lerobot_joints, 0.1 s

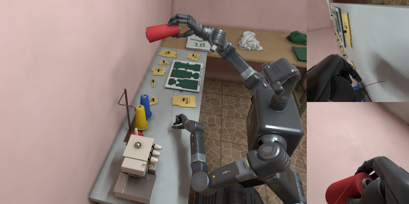R joints 116 43 -63 106 -150 55 -128, 529 -135 687, 95 15 -26, 23 21 95, 48, tips 15 15 124, 21 77 126, 4 79 126, -12 70 122, -27 73 109. L joints 51 15 -72 104 19 -52 -33, 480 -112 63, 81 -6 -59, 13 99 8, 5, tips 15 -32 124, 15 -61 125, 6 -43 75, -10 -40 66, -22 -39 60. Torso joints 278. Base. Camera 362 848 1127, 19 -72 -67, -97 -25 -1
{"right_j1.pos": 116.3, "right_j2.pos": 43.4, "right_j3.pos": -62.8, "right_j4.pos": 105.9, "right_j5.pos": -150.4, "right_j6.pos": 55.4, "right_j7.pos": -127.9, "right_grip.pos": 50, "right_thumb_x.pos": 14.9, "right_thumb_y.pos": 15.4, "right_thumb_z.pos": 124.4, "right_index_x.pos": 21.0, "right_index_y.pos": 77.5, "right_index_z.pos": 125.5, "right_middle_x.pos": 3.7, "right_middle_y.pos": 79.0, "right_middle_z.pos": 125.9, "right_ring_x.pos": -12.4, "right_ring_y.pos": 70.4, "right_ring_z.pos": 121.9, "right_little_x.pos": -27.2, "right_little_y.pos": 73.2, "right_little_z.pos": 109.3, "left_j1.pos": 51.1, "left_j2.pos": 15.0, "left_j3.pos": -72.4, "left_j4.pos": 104.0, "left_j5.pos": 18.9, "left_j6.pos": -52.1, "left_j7.pos": -32.5, "left_grip.pos": 5, "left_thumb_x.pos": 14.9, "left_thumb_y.pos": -32.2, "left_thumb_z.pos": 124.4, "left_index_x.pos": 15.4, "left_index_y.pos": -60.9, "left_index_z.pos": 125.5, "left_middle_x.pos": 6.2, "left_middle_y.pos": -43.3, "left_middle_z.pos": 74.7, "left_ring_x.pos": -9.7, "left_ring_y.pos": -39.9, "left_ring_z.pos": 66.4, "left_little_x.pos": -21.6, "left_little_y.pos": -39.0, "left_little_z.pos": 60.0, "t1.pos": 278.2, "forward.pos": 0.0, "left.pos": 0.0, "turn_left.pos": 0.0}

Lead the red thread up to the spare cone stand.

{"right_j1.pos": 116.3, "right_j2.pos": 43.4, "right_j3.pos": -62.7, "right_j4.pos": 106.0, "right_j5.pos": -150.7, "right_j6.pos": 55.3, "right_j7.pos": -127.8, "right_grip.pos": 34, "right_thumb_x.pos": 17.0, "right_thumb_y.pos": 50.4, "right_thumb_z.pos": 115.3, "right_index_x.pos": 20.5, "right_index_y.pos": 58.4, "right_index_z.pos": 121.6, "right_middle_x.pos": 4.3, "right_middle_y.pos": 65.6, "right_middle_z.pos": 122.6, "right_ring_x.pos": -12.4, "right_ring_y.pos": 70.4, "right_ring_z.pos": 122.0, "right_little_x.pos": -27.1, "right_little_y.pos": 73.0, "right_little_z.pos": 109.3, "left_j1.pos": 52.6, "left_j2.pos": 14.5, "left_j3.pos": -74.2, "left_j4.pos": 99.6, "left_j5.pos": 21.7, "left_j6.pos": -49.3, "left_j7.pos": -35.8, "left_grip.pos": 6, "left_thumb_x.pos": 14.6, "left_thumb_y.pos": -31.9, "left_thumb_z.pos": 124.6, "left_index_x.pos": 15.5, "left_index_y.pos": -61.4, "left_index_z.pos": 125.3, "left_middle_x.pos": 6.1, "left_middle_y.pos": -43.7, "left_middle_z.pos": 74.3, "left_ring_x.pos": -9.7, "left_ring_y.pos": -40.0, "left_ring_z.pos": 66.6, "left_little_x.pos": -21.3, "left_little_y.pos": -39.1, "left_little_z.pos": 60.3, "t1.pos": 278.2, "forward.pos": 0.0, "left.pos": 0.0, "turn_left.pos": 0.0}
